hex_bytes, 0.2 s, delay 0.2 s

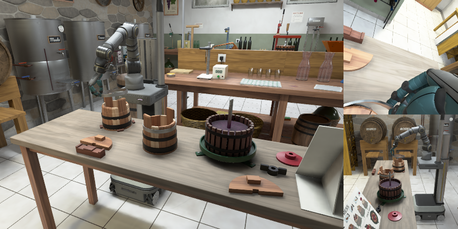R -383 317 1123, 25 96 11, -82 28 -50, 0, tips 13 35 104, 23 42 104, 5 45 105. Base. Camera 514, 0 36 93, 100 0 0

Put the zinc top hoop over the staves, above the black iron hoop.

82280A8427F67E2807FFF800800800800800800800800800800800800
